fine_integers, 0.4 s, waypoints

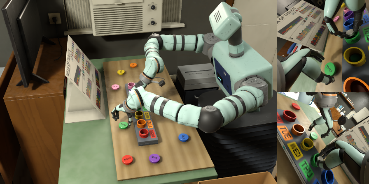R 571 28 65, -1 0 -100, 97 26 -1, 14, tips 14 26 104, 18 52 105, 4 53 105. L 650 120 48, 0 0 -100, -71 71 0, 58, tips 13 -4 104, 18 -74 105, 4 -75 105. Base. Camera 734 1069 871, -13 -81 -57, -99 17 -1
57126,2780,6479,-19115,-24836,162,1403,1364,2614,10414,1800,5218,10509,361,5336,10503,64981,11999,4773,-12012,29011,19,5798,1315,-408,10433,1753,-7429,10519,374,-7502,10531,0,0,0

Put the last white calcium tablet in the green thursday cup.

57155,2840,6744,-19137,-24816,198,1895,1351,2316,10442,1802,5428,10514,358,5661,10521,64978,11982,4773,-12011,29008,35,5820,1314,-380,10432,1757,-7427,10522,370,-7527,10529,-2,2,0
